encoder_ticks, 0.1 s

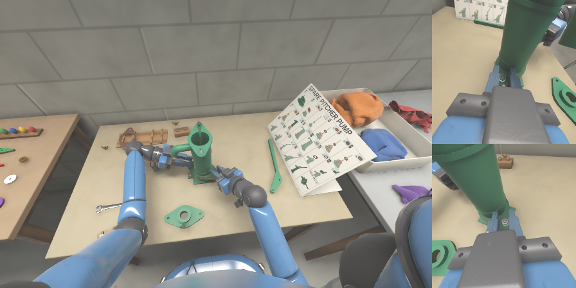R joints -15 -17 128 19 -52 -21, 478 -53 74, 75 46 -47, 53 -85 0, 22. L joints 6 23 76 72 -106 -86, 540 59 74, -14 -93 -33, -99 14 0, 22. Torso joints 515. Base. Camera 106 -8 716, 63 -7 -78, -11 -99 0
1883,1853,3504,2268,1459,1811,22,2116,2305,2911,2869,840,1066,22,515,0,0,2048

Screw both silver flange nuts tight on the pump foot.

1875,1851,3510,2249,1459,1837,27,2114,2316,2900,2864,826,1059,27,515,0,0,2048
